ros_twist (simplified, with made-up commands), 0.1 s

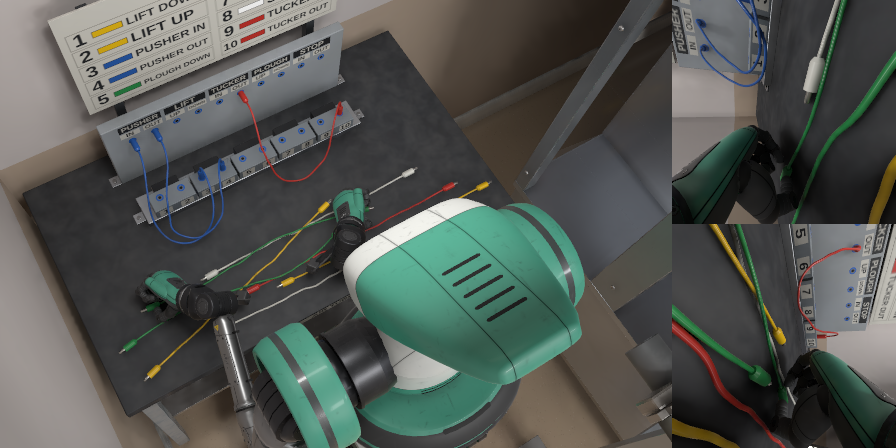R 368 -161 5, 2 -67 -74, 100 -5 7, 9, tips 17 30 106, 18 64 108, 7 44 74, -10 40 66, -22 39 59. L 396 345 4, 6 67 -74, -100 8 -1, 10, tips 18 -29 106, 18 -64 107, 6 -44 74, -10 -41 66, -22 -39 60. Base. Camera -141 326 1492, 31 -26 -91, -51 -86 7

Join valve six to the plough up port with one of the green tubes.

right_twist: {linear: {x: -0.008, y: 0.002, z: -0.013}, angular: {x: 0.00, y: 0.00, z: 0.00}}
right_gripper: {position: 0.009}
right_thumb: {thumb_x: 0.000, thumb_y: 0.000, thumb_z: 0.000}
right_index: {index_x: 0.000, index_y: 0.000, index_z: 0.000}
right_middle: {middle_x: 0.000, middle_y: 0.000, middle_z: 0.000}
right_ring: {ring_x: 0.000, ring_y: 0.000, ring_z: 0.000}
right_little: {little_x: 0.000, little_y: 0.000, little_z: 0.000}
left_twist: {linear: {x: 0.003, y: 0.000, z: -0.014}, angular: {x: 0.00, y: 0.00, z: 0.00}}
left_gripper: {position: 0.010}
left_thumb: {thumb_x: 0.000, thumb_y: 0.000, thumb_z: 0.000}
left_index: {index_x: 0.000, index_y: 0.000, index_z: 0.000}
left_middle: {middle_x: 0.000, middle_y: 0.000, middle_z: 0.000}
left_ring: {ring_x: 0.000, ring_y: 0.000, ring_z: 0.000}
left_little: {little_x: 0.000, little_y: 0.000, little_z: 0.000}
cmd_vel: {linear: {x: 0.000, y: 0.000}, angular: {z: 0.00}}
